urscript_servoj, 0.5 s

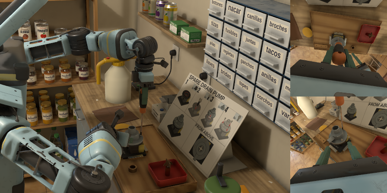R joints 73 54 -86 130 -148 38 44, 420 -78 151, 54 65 -53, 77 -64 1, 56. L joints 108 3 -90 59 -81 96 -129, 524 -2 268, 0 0 -100, -10 -99 0, 32. Torso joints 517. Base. Camera 79 -1225 877, 32 85 -42, 94 -33 3
servoj([1.2684, 0.9415, -1.4973, 2.2659, -2.5863, 0.6616, 0.7723]) # right
rq_move(126) # right
servoj([1.8839, 0.0449, -1.5666, 1.0303, -1.4198, 1.6774, -2.2524]) # left
rq_move(181) # left
set_torso([0.517])
set_base([0.000, 0.000, 0.0000])

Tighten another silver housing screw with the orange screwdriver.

servoj([1.2622, 0.9393, -1.5017, 2.2581, -2.5866, 0.6554, 0.7715]) # right
servoj([1.9067, 0.0523, -1.6278, 1.0341, -1.3617, 1.6434, -1.1365]) # left
rq_move(255) # left
set_torso([0.519])
